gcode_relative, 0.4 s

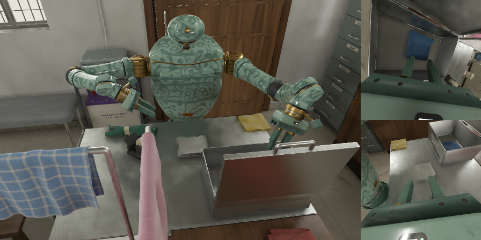R 481 -158 196, 7 82 -57, 99 1 14, 40. L 716 276 185, 29 -41 -86, 7 -89 45, 32. Base. Camera 1332 -43 769, -81 0 -59, 2 100 -3

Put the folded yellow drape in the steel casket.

T2 G91 G1 X-19.8 Y10.6 Z0.0 A-3.1 B-0.7 C0.1 S35.5
